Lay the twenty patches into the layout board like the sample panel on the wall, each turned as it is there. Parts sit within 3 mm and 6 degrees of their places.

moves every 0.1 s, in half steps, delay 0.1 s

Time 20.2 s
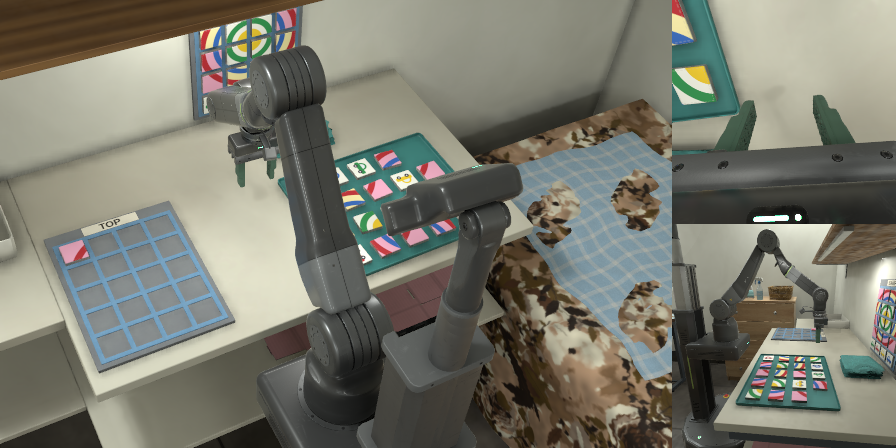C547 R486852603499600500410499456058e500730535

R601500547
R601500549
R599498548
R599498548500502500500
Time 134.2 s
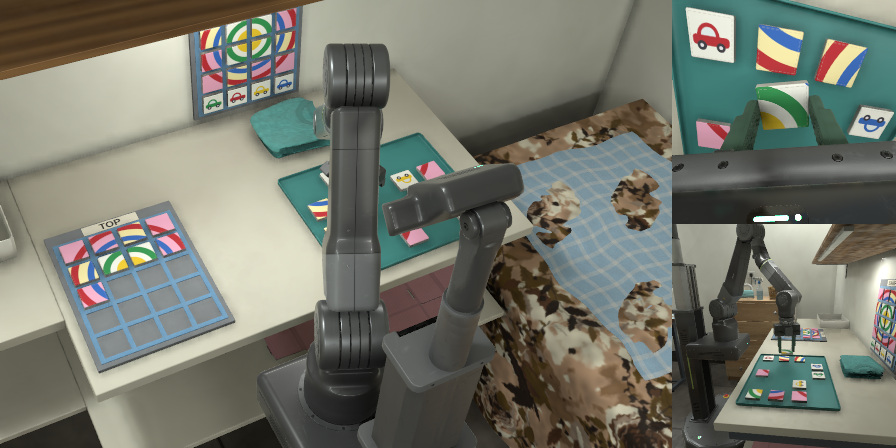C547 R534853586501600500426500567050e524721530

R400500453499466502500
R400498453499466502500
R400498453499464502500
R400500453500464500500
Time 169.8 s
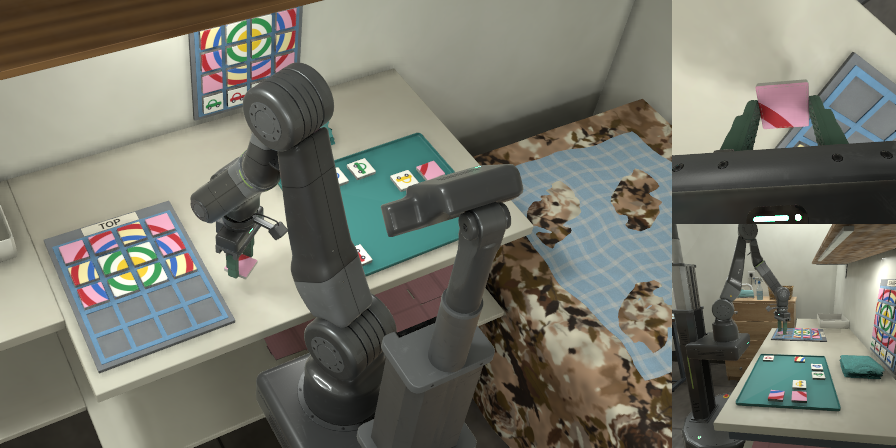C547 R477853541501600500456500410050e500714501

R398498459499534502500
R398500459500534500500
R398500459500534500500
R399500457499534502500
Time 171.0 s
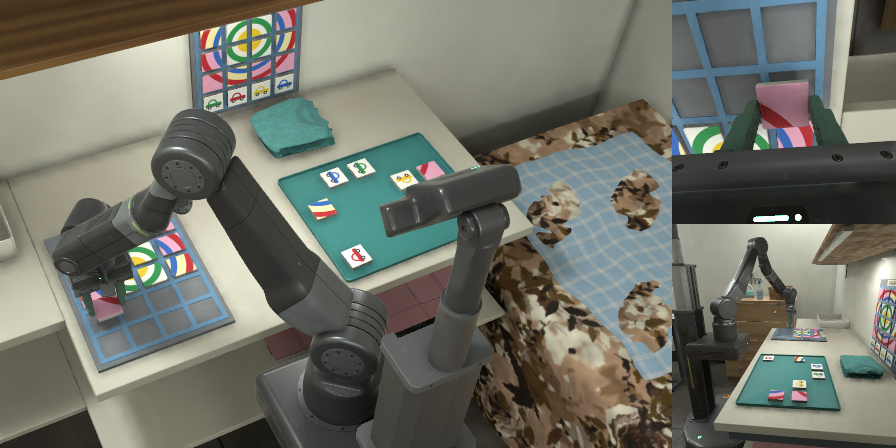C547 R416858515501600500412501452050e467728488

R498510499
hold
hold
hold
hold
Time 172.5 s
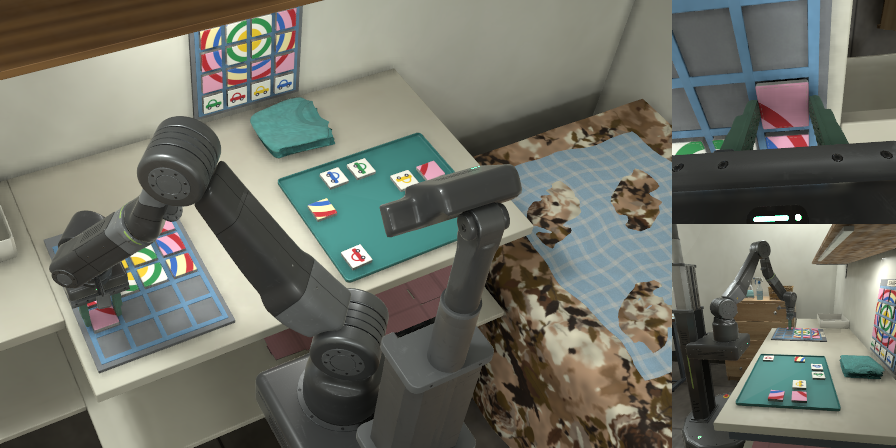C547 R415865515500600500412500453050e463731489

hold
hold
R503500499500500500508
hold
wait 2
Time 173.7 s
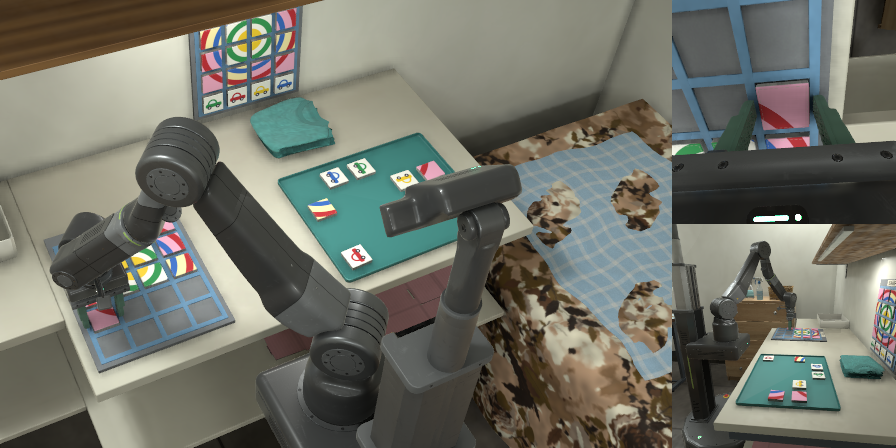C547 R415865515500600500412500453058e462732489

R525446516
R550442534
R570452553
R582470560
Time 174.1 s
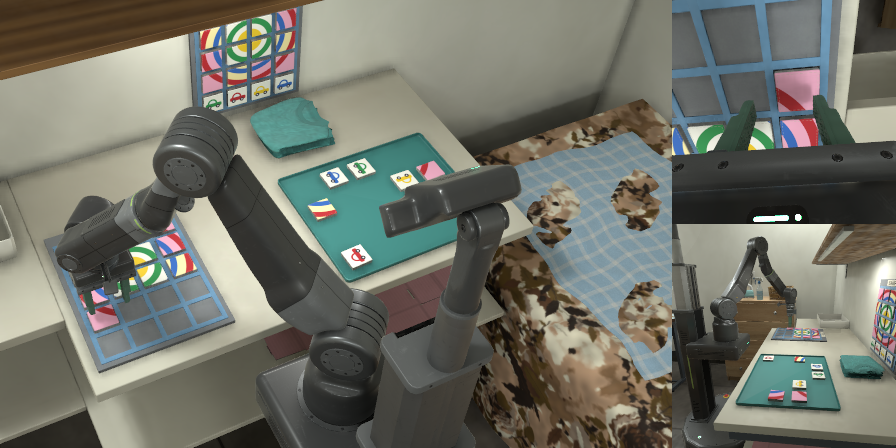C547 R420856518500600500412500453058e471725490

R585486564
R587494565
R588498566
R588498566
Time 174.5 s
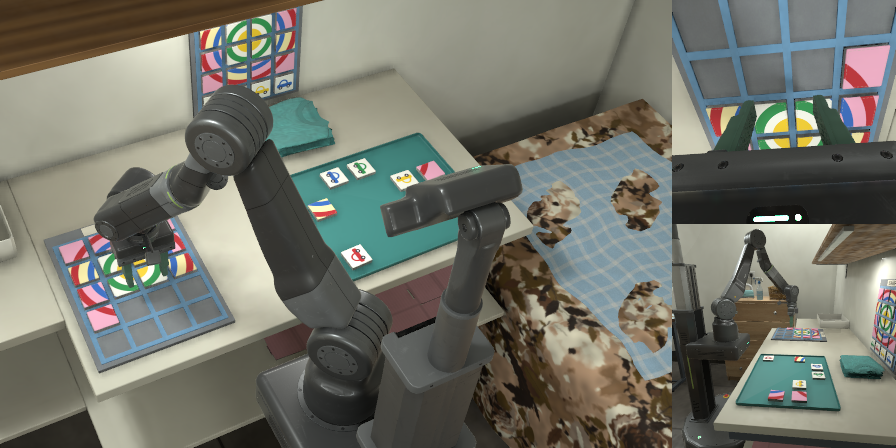C547 R437852532500600500412500453058e481720496

R588498566
R588500566
R588500566503498499500
R588498566
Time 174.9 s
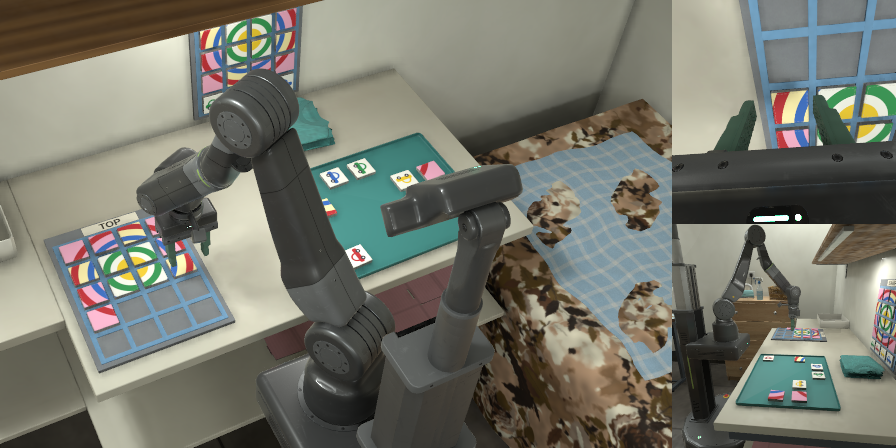C547 R456852546500600499412499453058e490718504

R587498565
R587498565
R587500565
R588500568
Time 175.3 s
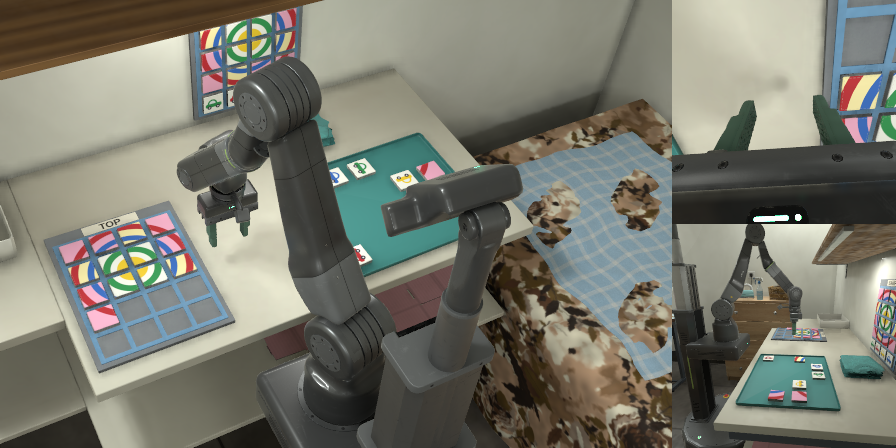C547 R474852560500600500412500452058e498718511

R588500568
R587498565
R587498565500498500500
R587500565
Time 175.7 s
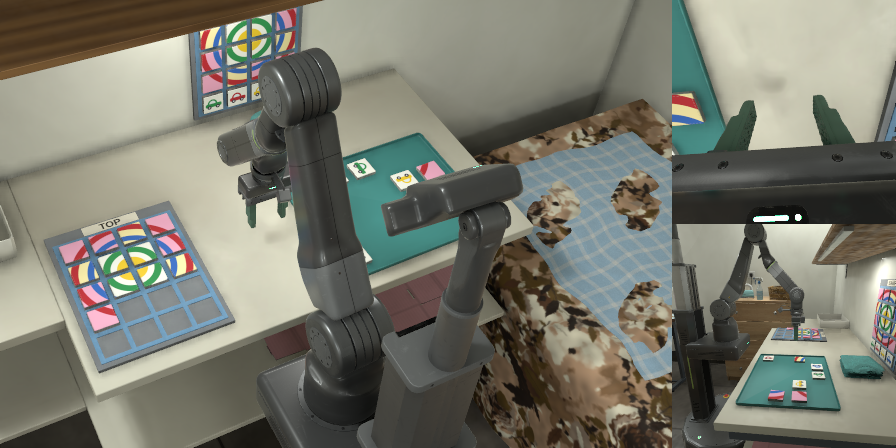C547 R493852575500600500412500452058e505719520

R587506565501500498500
R586512562
R576522555
R562532547
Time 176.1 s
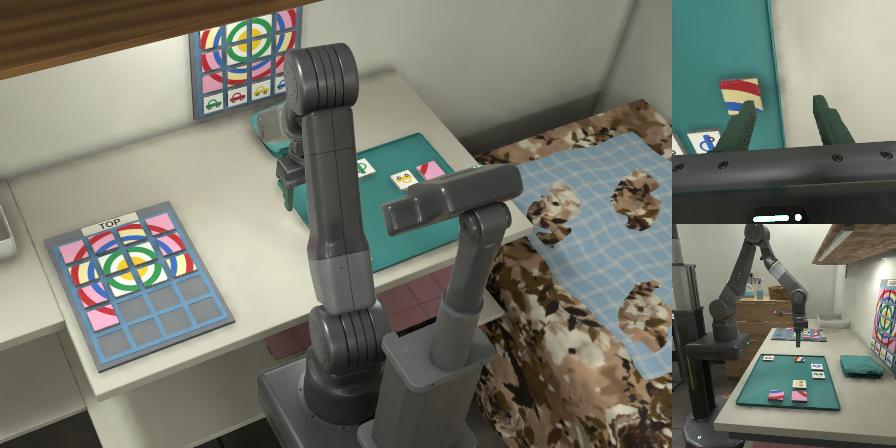C547 R512853589500600500413500451058e513723530

R539534529
R518530513
R505516503
R501504498
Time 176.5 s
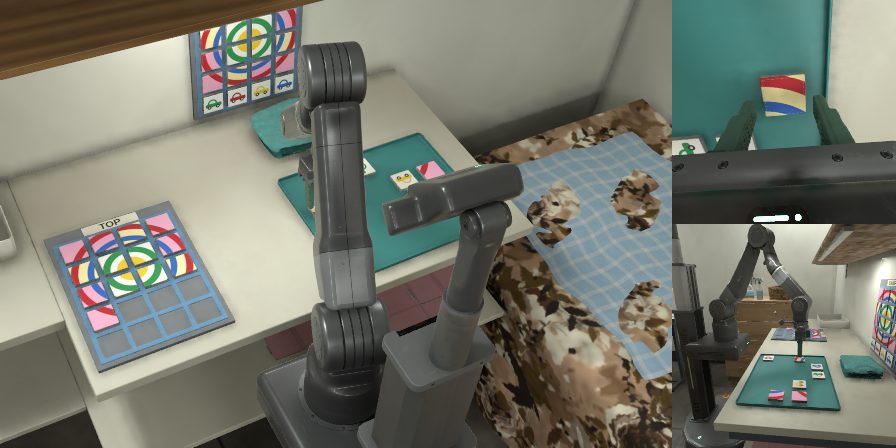C547 R521860596500600500413500451058e517728539

hold
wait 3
R499498497
R497498496
hold
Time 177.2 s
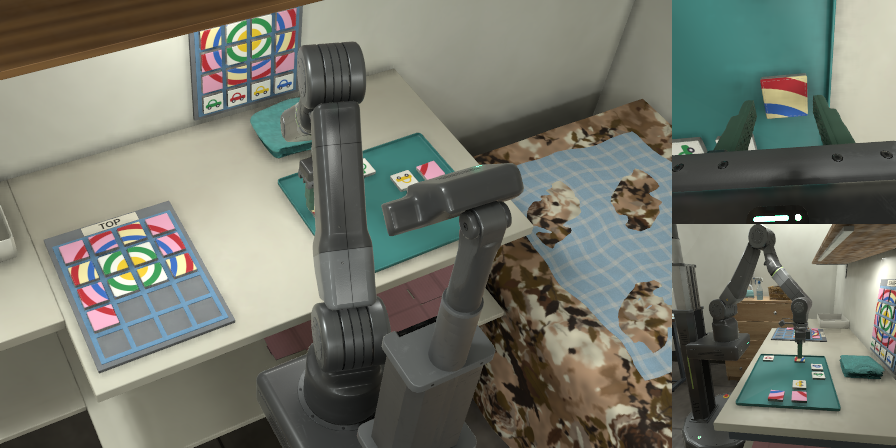C547 R521861596500600500413500451058e517728539

hold
hold
R498508499
R498516499
R498520499
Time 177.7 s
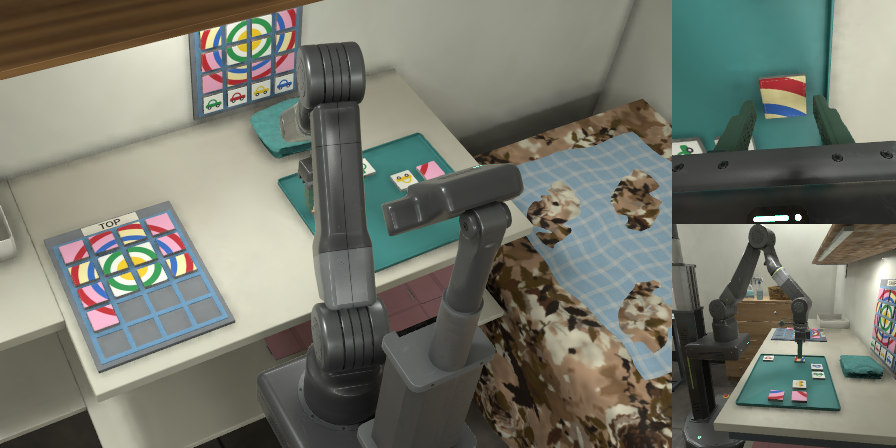C547 R521861596500600500413500451058e516729540

R501520498
R501518498
R501512498
R499504497
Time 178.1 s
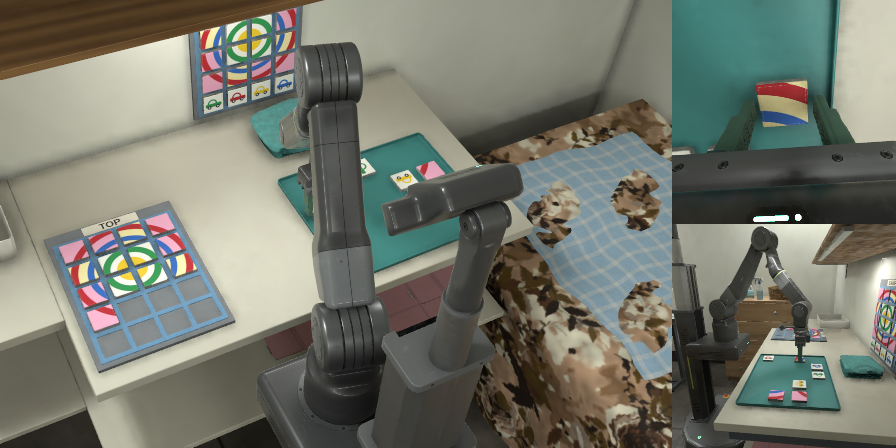C547 R521866596500600500413500451058e516731543

hold
hold
hold
R501498498500500500497
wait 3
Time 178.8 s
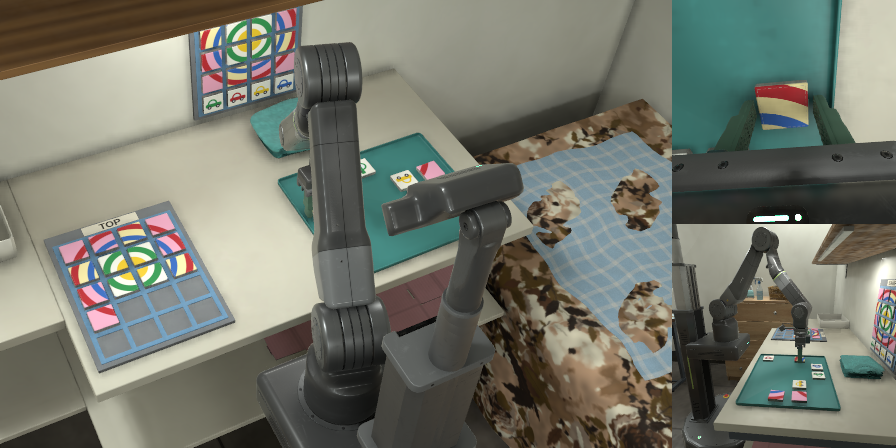C547 R521867596500600500413500451058e516732543

R499498497500500500497
hold
R501498498500500500497
hold
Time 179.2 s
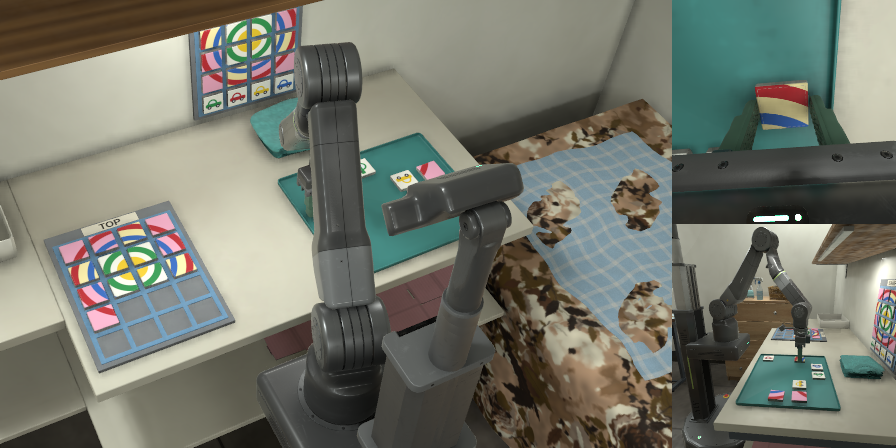C547 R520866596500600500413500451052e516732543

R500500500500500500497
hold
R499490497
R499476497
R488456488
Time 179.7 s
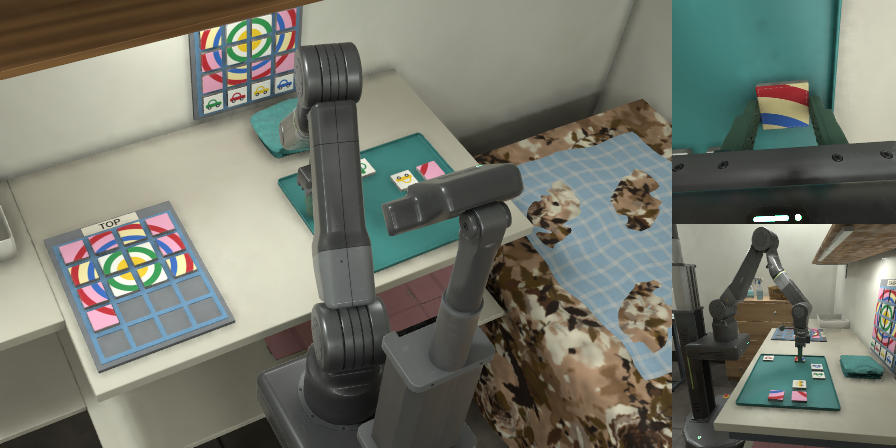C547 R521866596500600500413500451050e516731543

R468442474
R448444456
R430460443
R420478434
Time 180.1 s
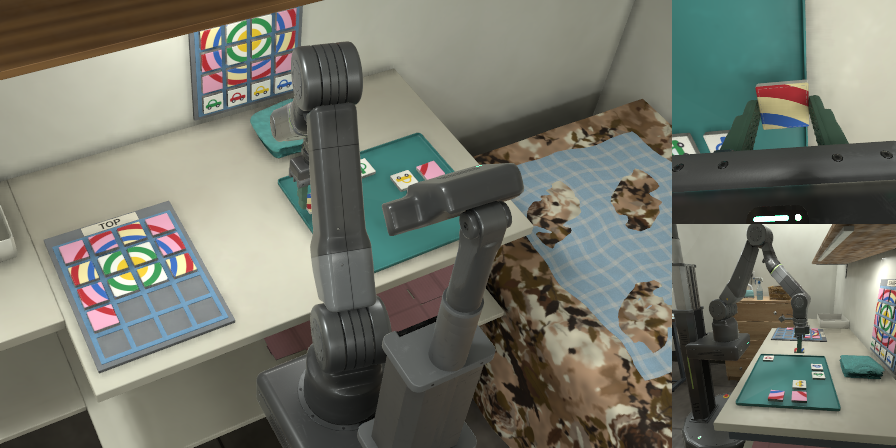C547 R514856591500600500413500451050e514724533

R417490432
R417494432
R417496432
R419498433
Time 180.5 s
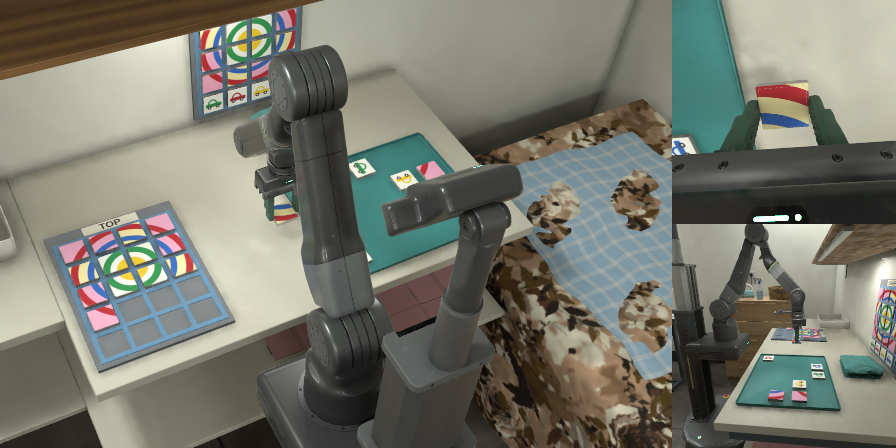C547 R497853577501600500413501451050e507720522

R419500431
R417500432
R417500432499502502500
R419498433
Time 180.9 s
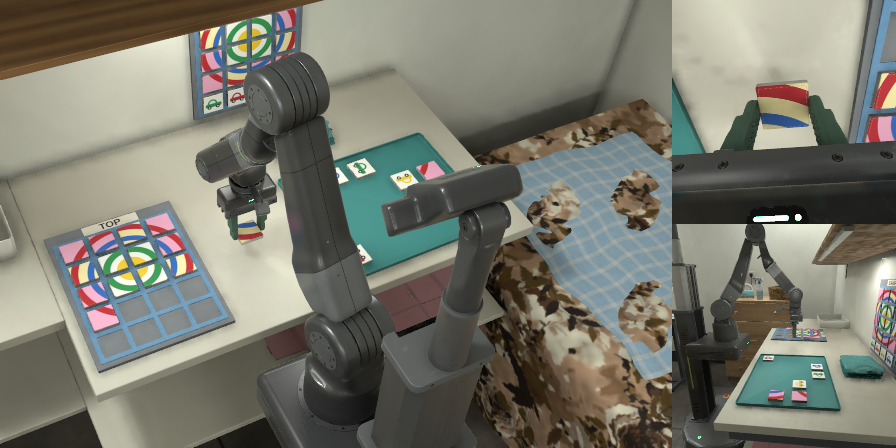C547 R479853563501600500413501451050e499718513

R419498433
R417498432
R417500432
R419500433
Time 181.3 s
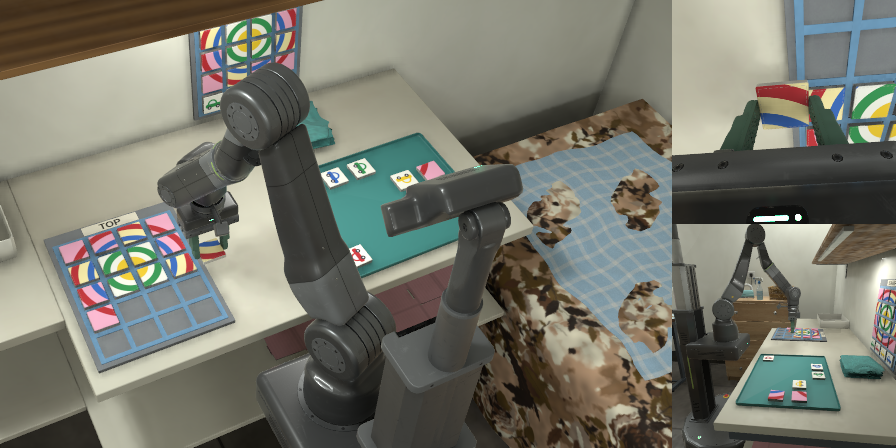C547 R461852548501600500412500452050e491718505

R419500433
R418502435
R418508435500502500500
R425518438
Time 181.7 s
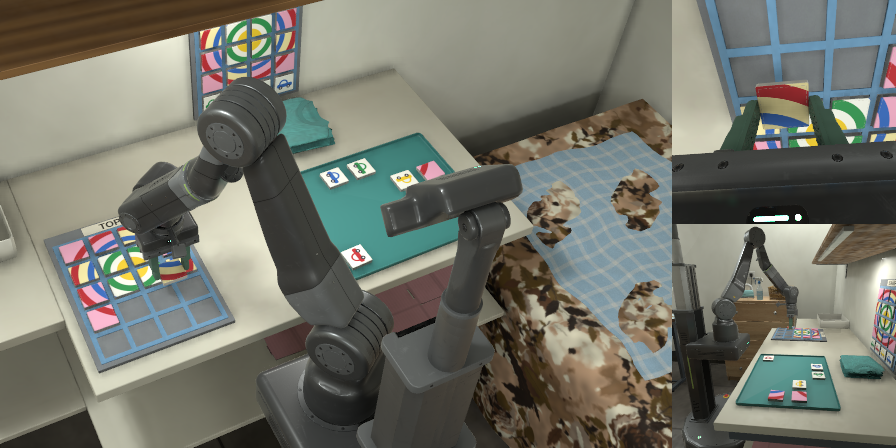C547 R443853534500600500412500452050e483719497

R435528445
R454534461
R476532480
R492522494
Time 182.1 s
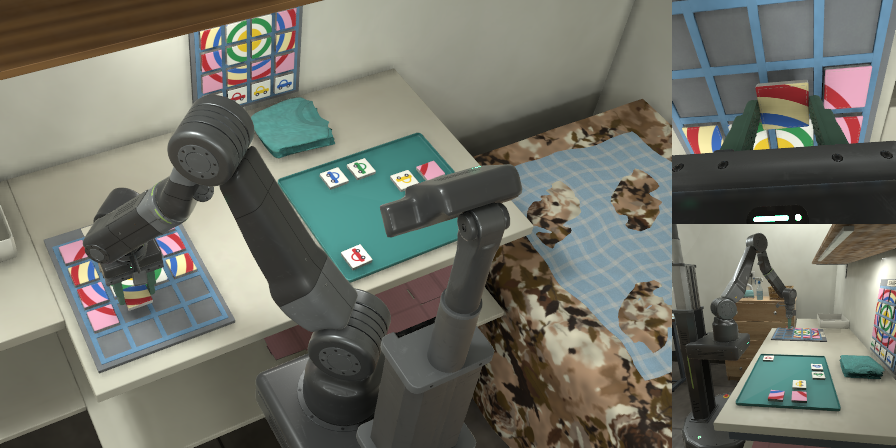C547 R429858523501600500412501453050e473724492

R500510500
R503502499
hold
hold
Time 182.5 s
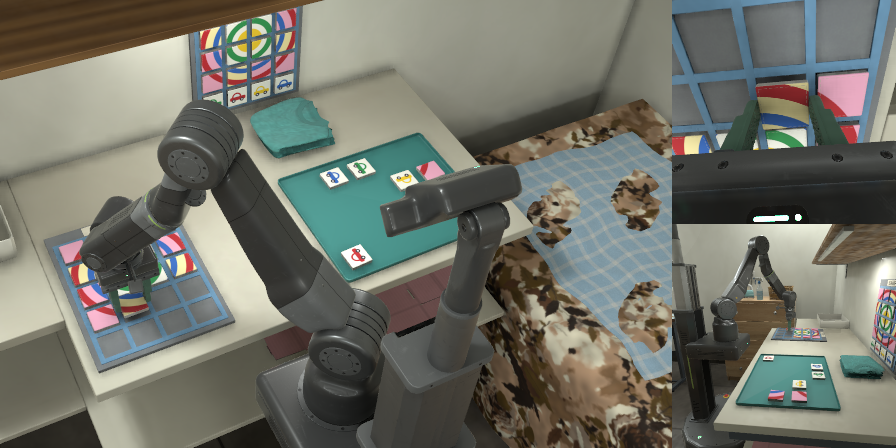C547 R428862522501600500412501453050e470726493

hold
hold
R505498503
hold
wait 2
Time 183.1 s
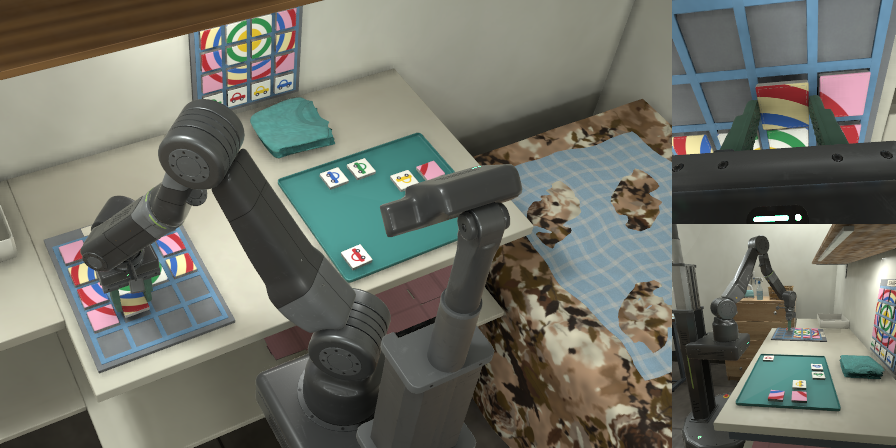C547 R428862522501600500412501453050e471726493

R501504498
R501510498
R503514499
R503512499
R503510499
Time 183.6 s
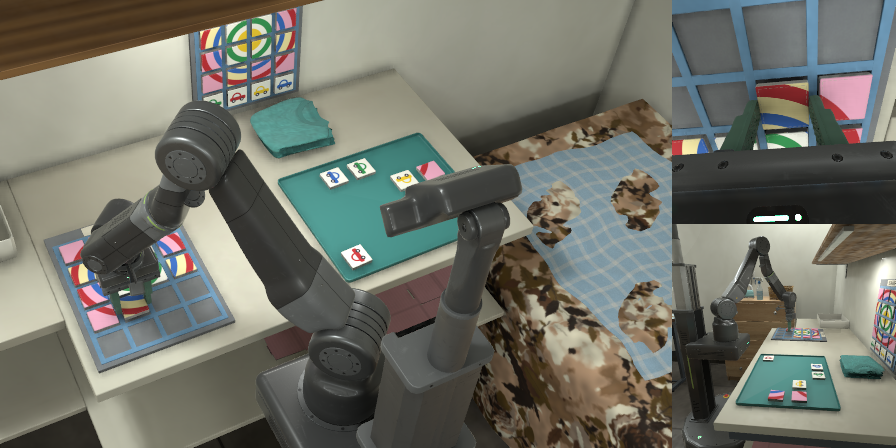C547 R428864522501600500412501453050e469727493

R503506499
hold
R502500501
hold
hold
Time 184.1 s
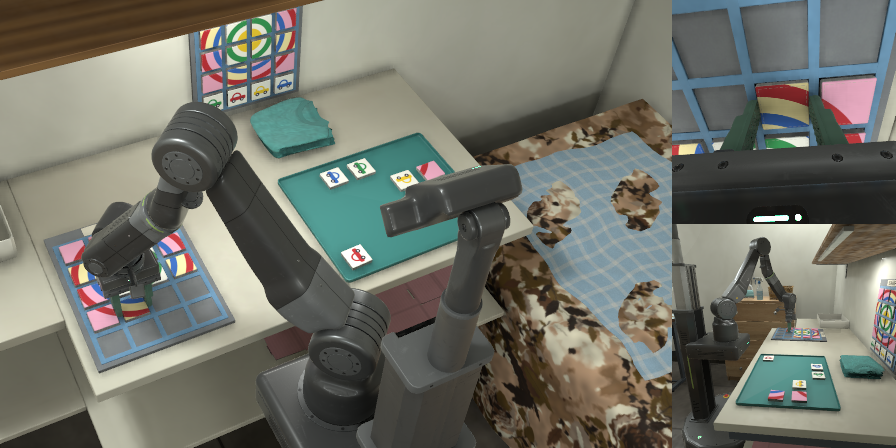C547 R428865522500600500412500453050e468728493

R502500501500500500503
hold
hold
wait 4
R504480500
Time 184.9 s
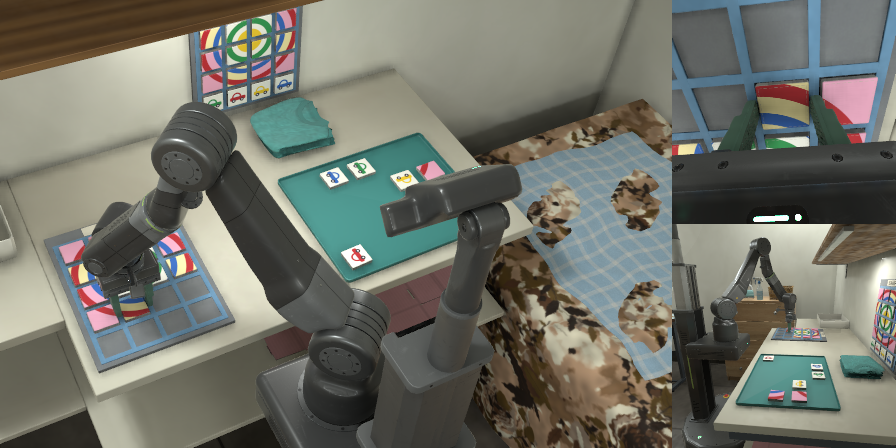C547 R428865522501600500412501453053e468728493

R510460502
R533444515502498501500
R558442532500494500500
R581454544500490500500
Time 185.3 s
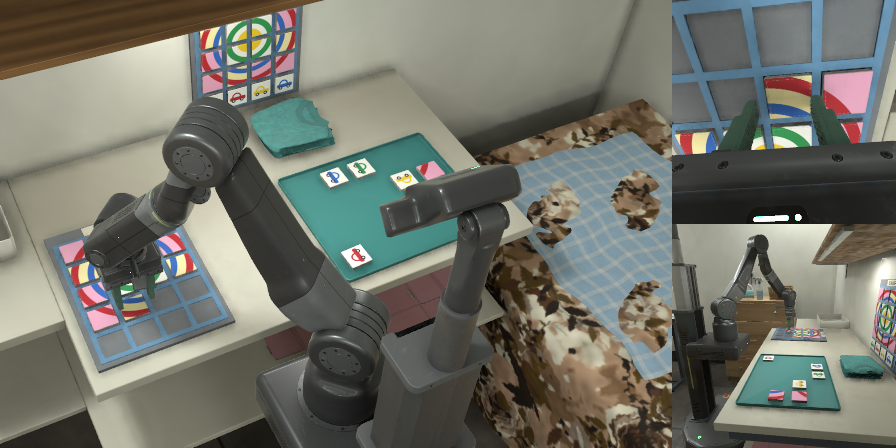C547 R431859523500600500412501452053e474724493

R593474552500486500500
R598488555500482500500
R600494556500478500500
R601498554500474500500
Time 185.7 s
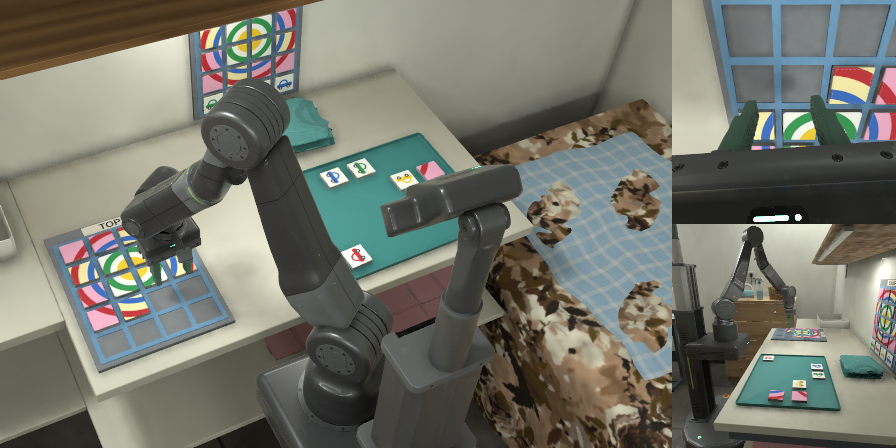C547 R449852534500600500417500444053e487717497

R601500554501470498500
R600500556501468498500
R600500556500468500500
R600498556502470501500
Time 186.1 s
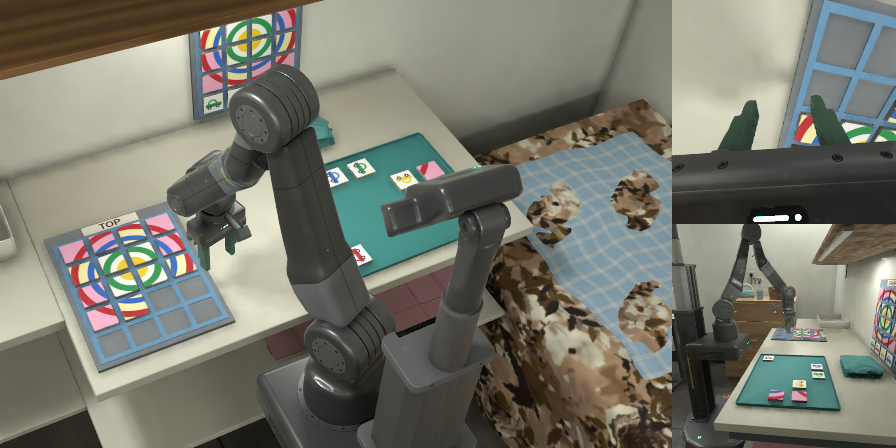C547 R471852546500600500431500428053e497715503

R600498556503470499500
R600500556501468498500
R599500557501468498500
R599500557501468498500
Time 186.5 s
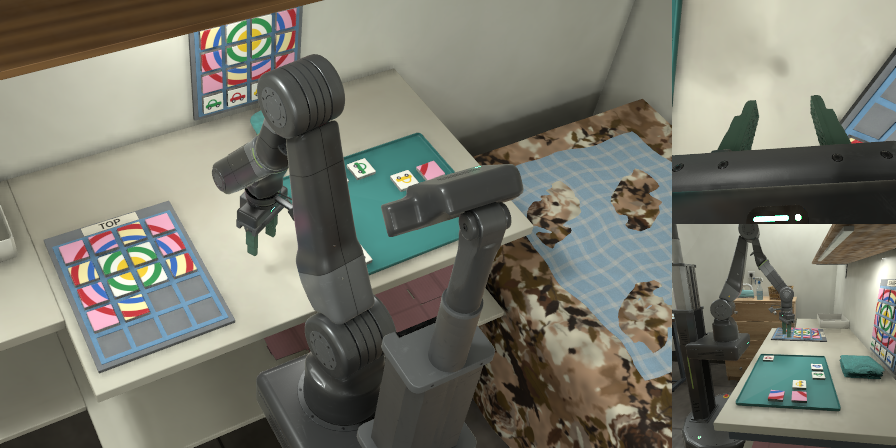C547 R489851556499600500447499415053e506715510

R600500556501468498500
R600500556501470498500
R599500557503470499500
R599500557501468498500
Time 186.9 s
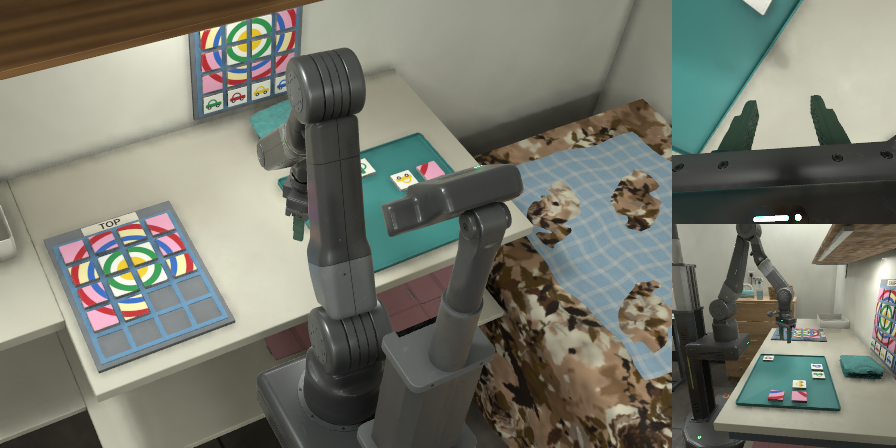C547 R513852569499600500470499405053e515716518

R600498556501468498500
R599500557501468498500
R599500557501468498500
R599500557501468498500
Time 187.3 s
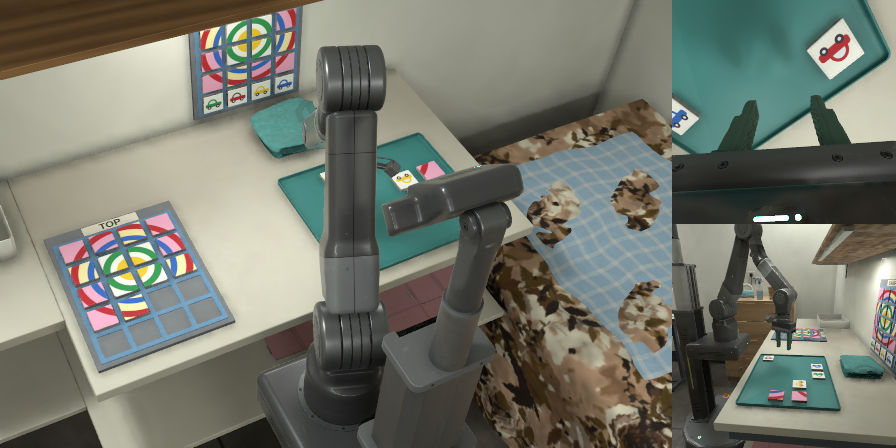C547 R534852581499600500493500400053e525719526

R600498556501470498500
R599498553501470498500
R599500553500470500500
R598500555502470501500
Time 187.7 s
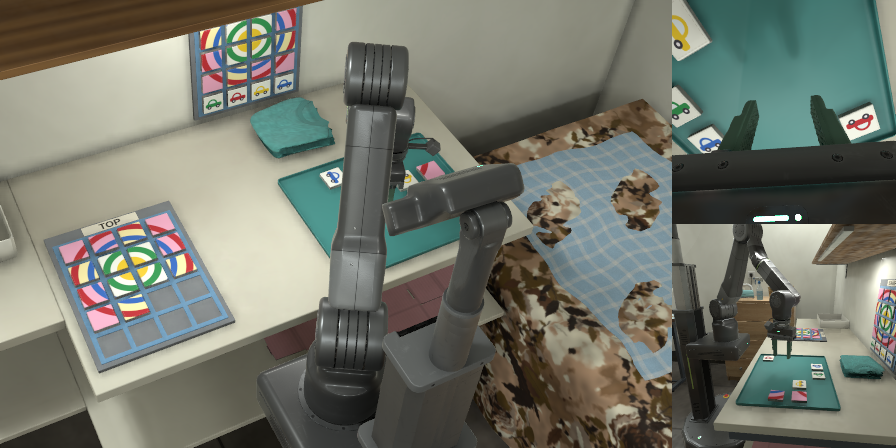C547 R555852593500600500516500401053e535724535

R598500555503472499500
R596502554501476498500
R595510551501480498500
R586522547501486498500
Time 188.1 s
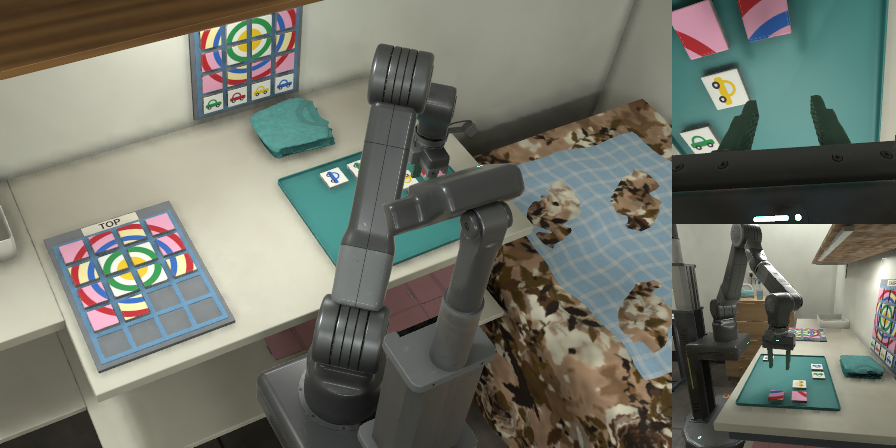C547 R577852606499600500536500407053e546732544

R574530539501490498500
R547534527
R522530510
R505516503
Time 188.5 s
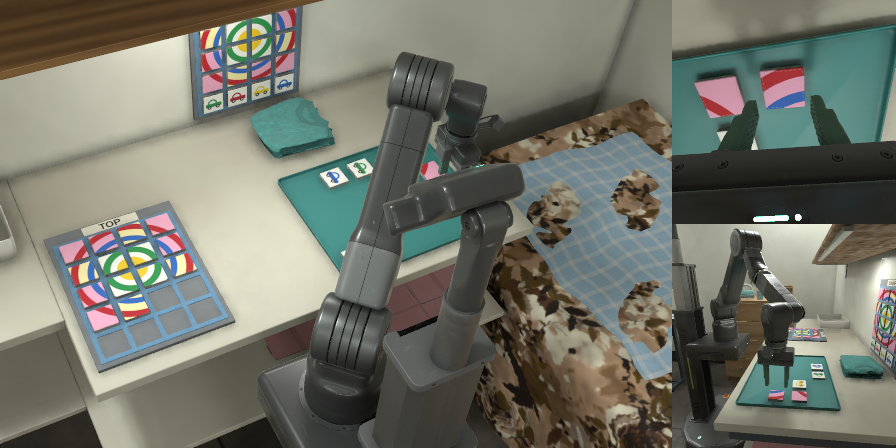C547 R592858614500600499544500410053e555742552

R501504498
hold
hold
hold
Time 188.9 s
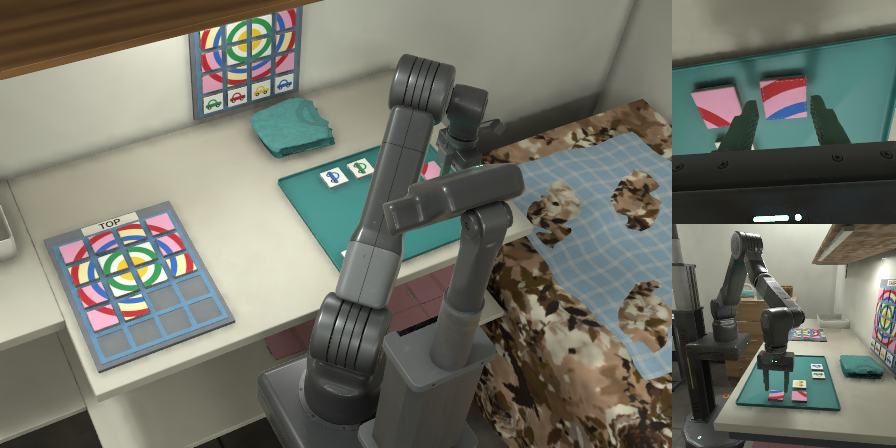C547 R593861615500600500543500410053e556743553

hold
R496496498
hold
R497498496
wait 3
R500506496500498500505
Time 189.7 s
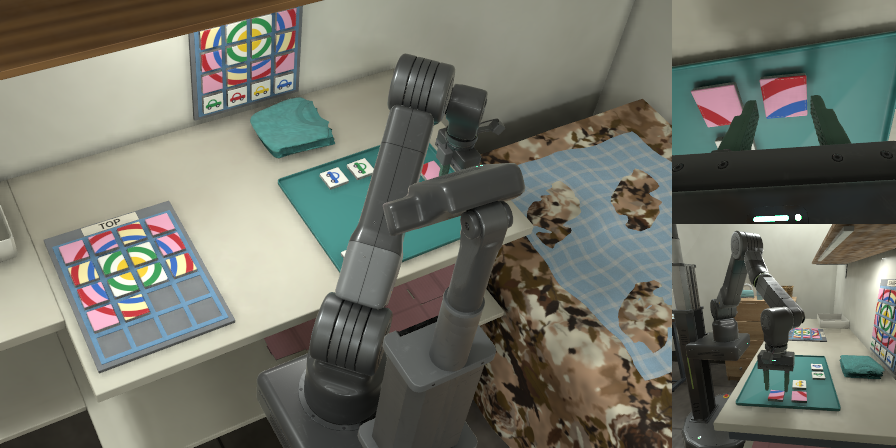C547 R593861615500600500543500410053e556743553

R498514495
R498520495500498500500
R499520497
R499518497
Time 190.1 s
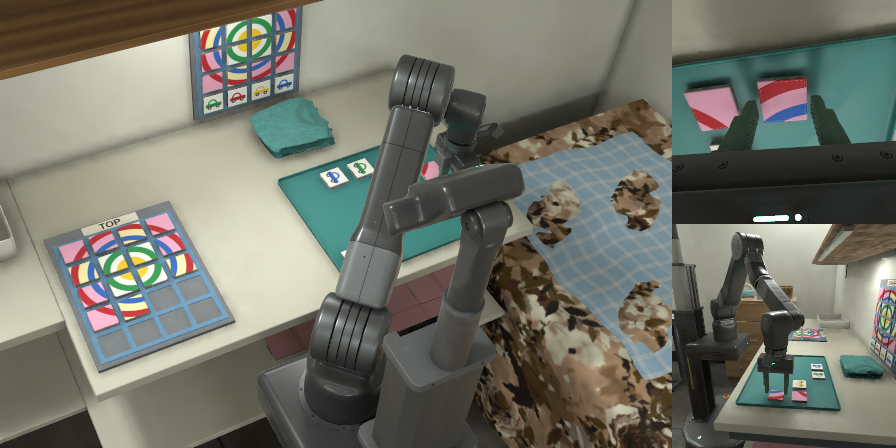C547 R593864614500600500545500411057e556744554

R499512497
hold
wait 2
R501498498500500500497
hold
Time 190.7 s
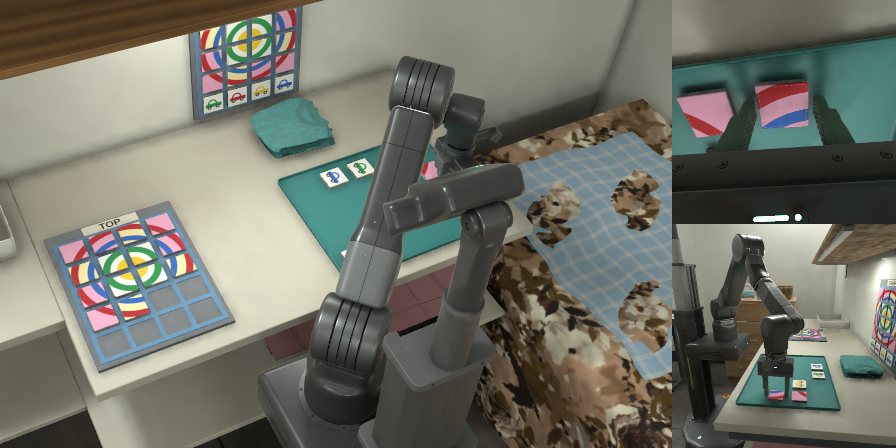C547 R593867614500600500545500411058e557746555

hold
hold
R499498497502500501497
hold
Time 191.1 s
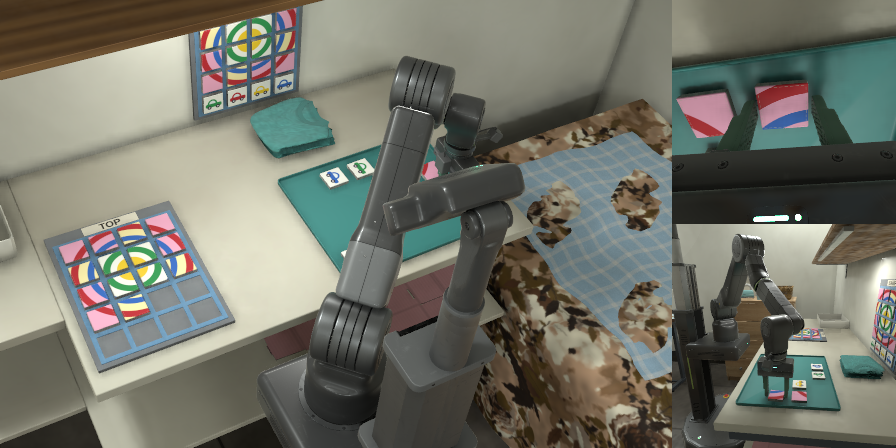C547 R593867614500600500545500411055e557746555

R499498497500500500497
hold
R498498499500500500497
hold
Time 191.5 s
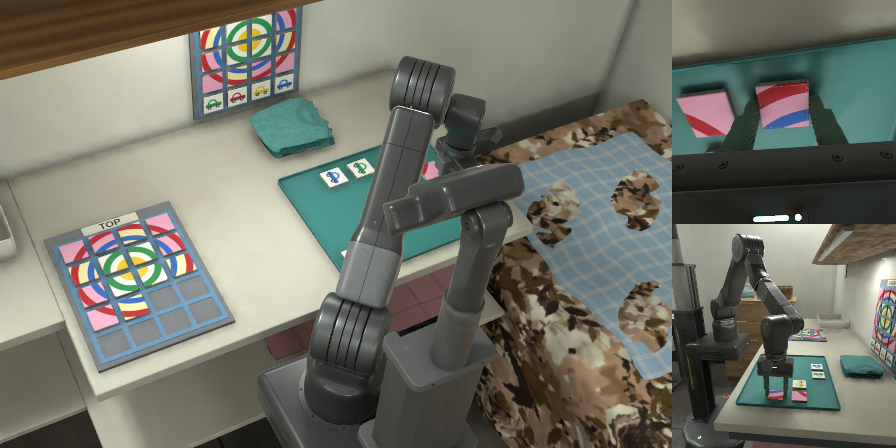C547 R593867614500600500545500411050e557746555

R499488497
R499470497
R485452489500502500500
R458442476500504500500
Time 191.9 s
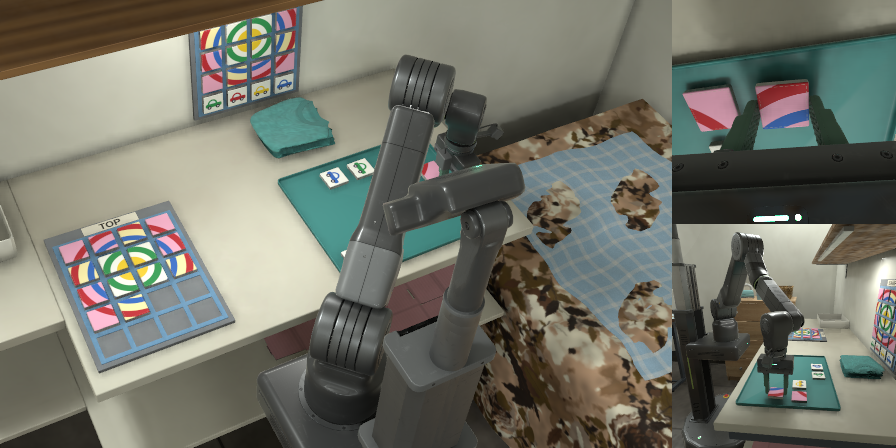C547 R592863614500600500544500410050e556745554

R432444462500508500500
R415460451500512500500
R406478445500518500500
R403490443500524500500
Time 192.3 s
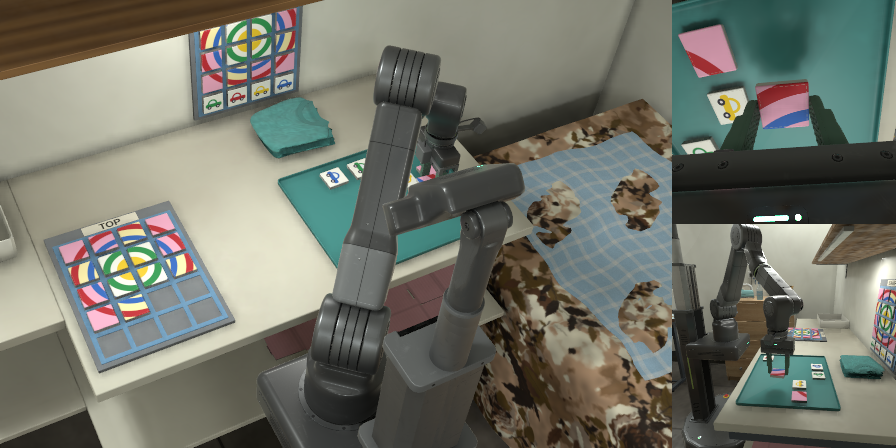C547 R580854607500600500539500408050e548733545

R403496443500528500500
R403498443500530500500
R403498443499532502500
R403498443499534502500
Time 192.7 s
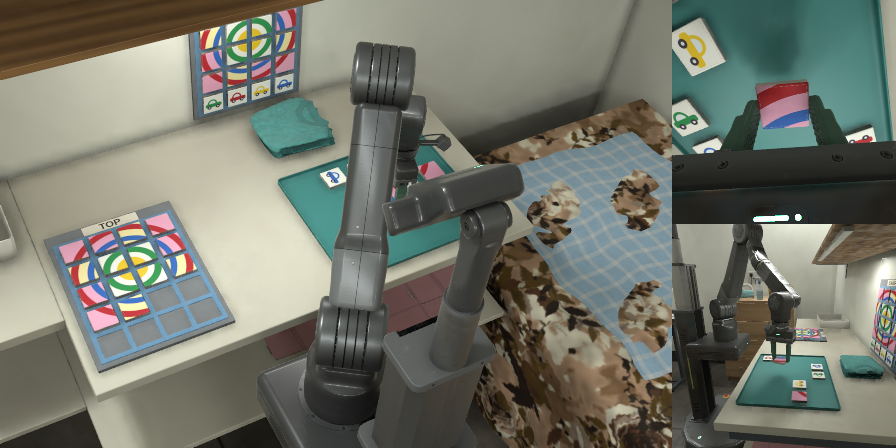C547 R557852594500600500518500402050e537725537

R403500443500534500500
R403498443500534500500
R403498443499534502500
R403498443499534502500
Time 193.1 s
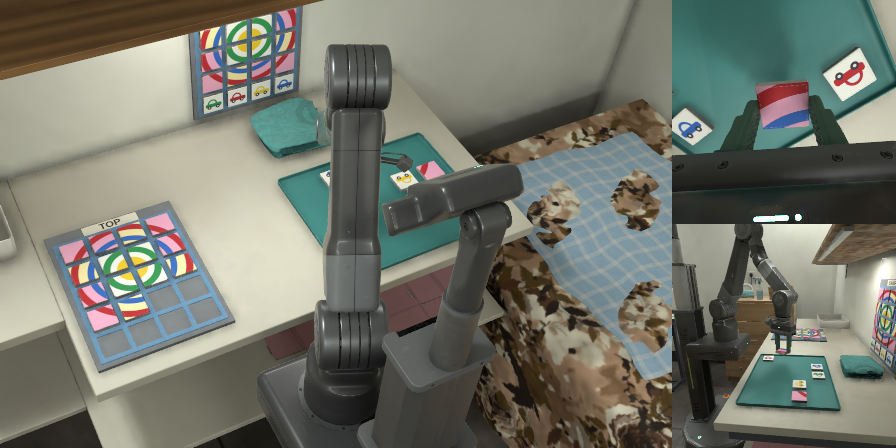C547 R536852582500600500492500400050e526720529

R403498443499532502500
R403500443500532500500
R405500444500534500500
R404498446499534502500
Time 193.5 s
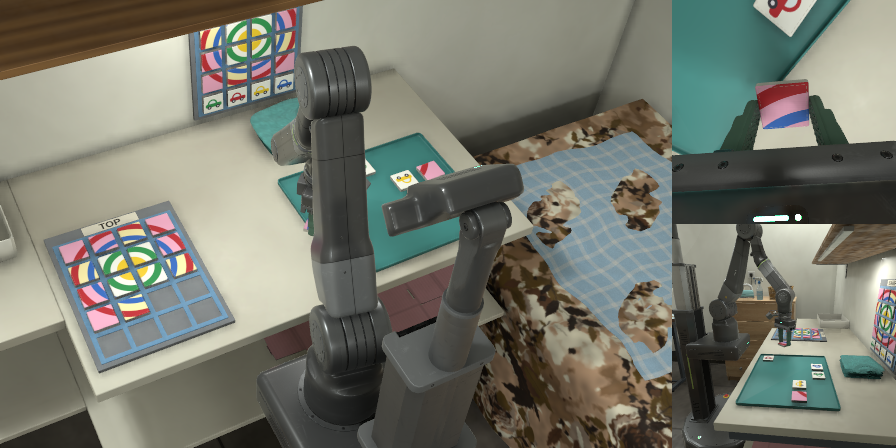C547 R518852572501600500471500404050e517717520

R402498445499534502500
R402500445499534502500
R403500443499534502500
R404498446499534502500
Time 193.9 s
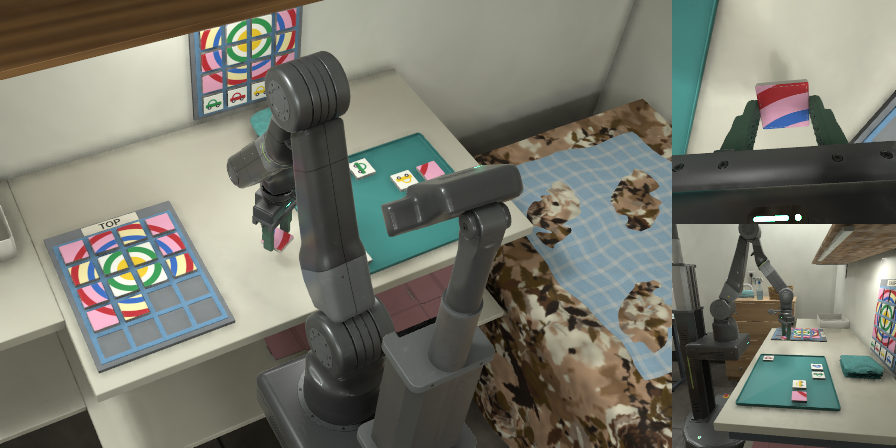C547 R494853559500600500446500416050e507715512

R402498445499532502500
R402498445499532502500
R402500445499534502500
R401500447499532502500
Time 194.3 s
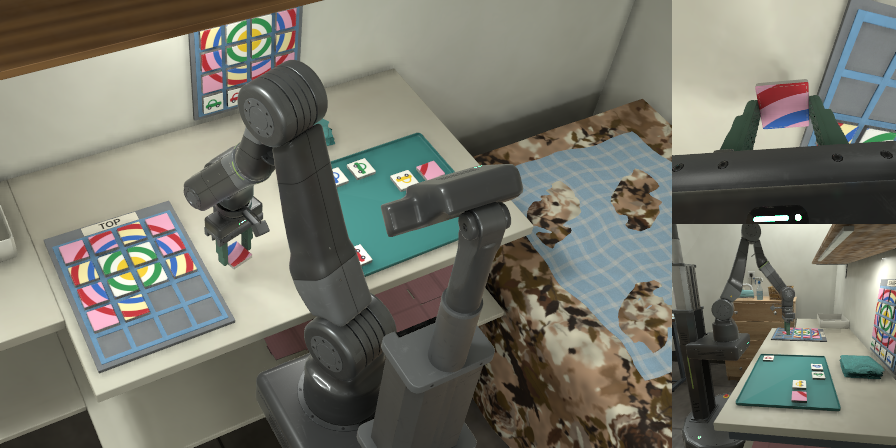C547 R474852547500600500427500432050e499715505

R401502447499528502500
R404506446499526502500
R409516449499520502500
R417528455499514502500
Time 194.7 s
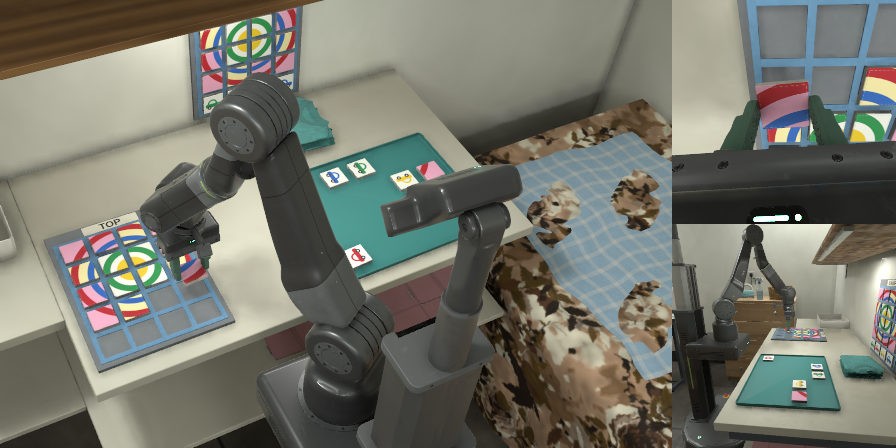C547 R455853537500600500416500446050e489717499

R438534467500508500500
R466534482500504500500
R487526494499502502500
hold
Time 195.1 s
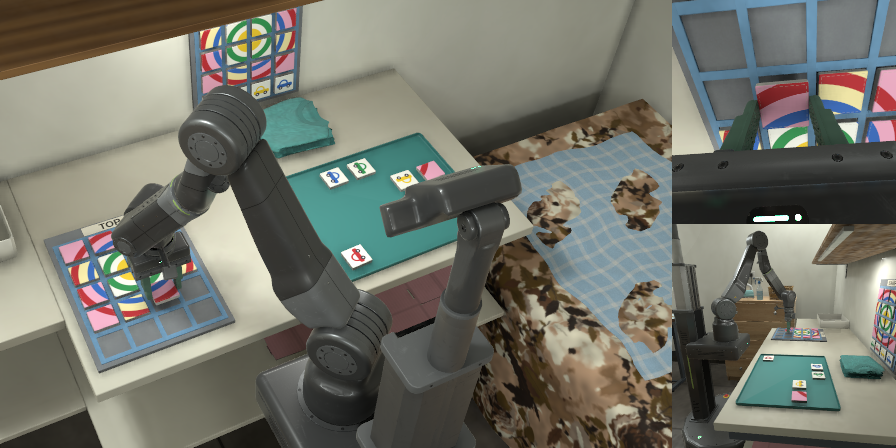C547 R442861529501600500412501453050e478722497

hold
hold
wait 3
R504500502
hold
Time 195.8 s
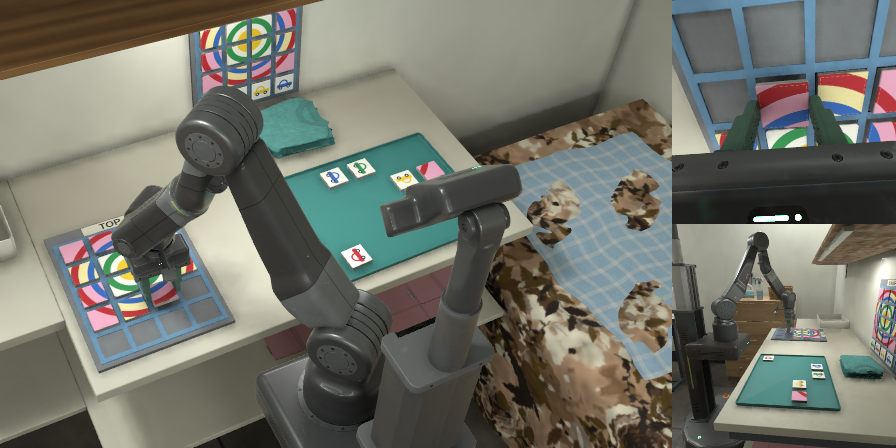C547 R442861529500600500412500453050e477723497

hold
hold
R503504499
R503510499
R502514501
